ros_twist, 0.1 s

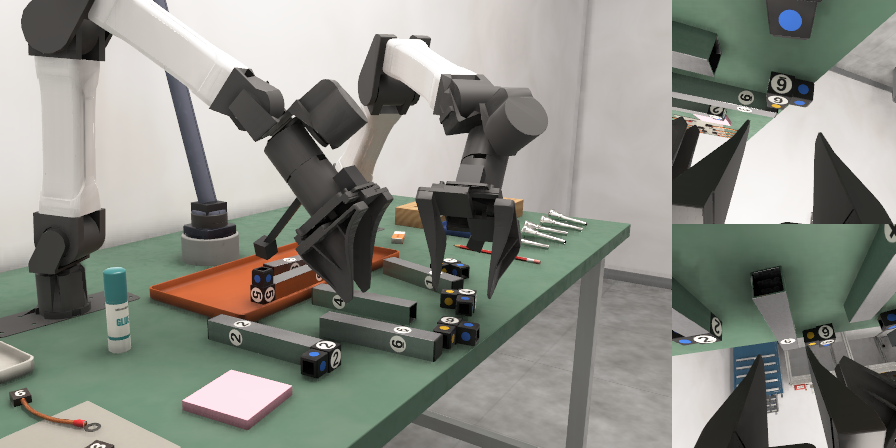R 419 -119 866, 66 13 -74, -19 98 0, 41. L 513 -22 867, 18 -68 -71, 97 26 0, 63. Camera 868 -680 1103, -63 74 -22, 76 65 1

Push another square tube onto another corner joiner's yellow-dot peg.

right_twist: {linear: {x: 0.023, y: -0.019, z: -0.115}, angular: {x: -0.02, y: 0.00, z: -0.05}}
right_gripper: {position: 0.041}
left_twist: {linear: {x: 0.013, y: -0.008, z: -0.116}, angular: {x: 0.00, y: 0.00, z: 0.00}}
left_gripper: {position: 0.063}
